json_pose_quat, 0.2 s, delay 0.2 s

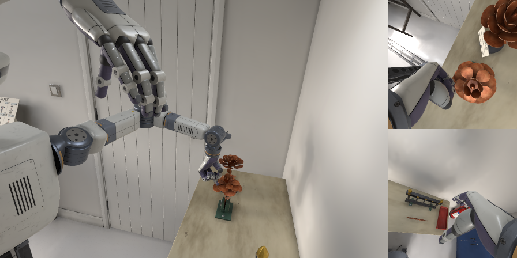R 482 76 1526, 0 0 -100, 100 0 0, 96, tips 15 -12 123, 21 106 124, 4 106 125, -13 107 122, -28 104 102. L 402 632 1019, 55 -9 -83, 82 -13 56, 0, tips 21 -44 80, 17 -49 125, 6 -44 74, -10 -40 66, -22 -39 60. Base. Camera 736 -167 1620, -46 80 -38, 86 51 4
{"right": {"position": [0.482, 0.076, 1.526], "rotation": [0.000, 0.707, 0.707, 0.000], "gripper": 0.096, "thumb": [0.015, -0.012, 0.123], "index": [0.021, 0.106, 0.124], "middle": [0.004, 0.106, 0.125], "ring": [-0.013, 0.107, 0.122], "little": [-0.028, 0.104, 0.102]}, "left": {"position": [0.402, 0.632, 1.019], "rotation": [0.221, 0.727, 0.622, 0.189], "gripper": 0.000, "thumb": [0.021, -0.044, 0.080], "index": [0.017, -0.049, 0.125], "middle": [0.006, -0.044, 0.074], "ring": [-0.010, -0.040, 0.066], "little": [-0.022, -0.039, 0.060]}, "base": [0.000, 0.000, 0.000]}

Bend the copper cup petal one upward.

{"right": {"position": [0.483, 0.076, 1.526]}, "left": {"position": [0.409, 0.641, 1.040], "rotation": [0.222, 0.722, 0.626, 0.194], "thumb": [0.021, -0.044, 0.081], "index": [0.016, -0.048, 0.125], "middle": [0.006, -0.043, 0.075]}}
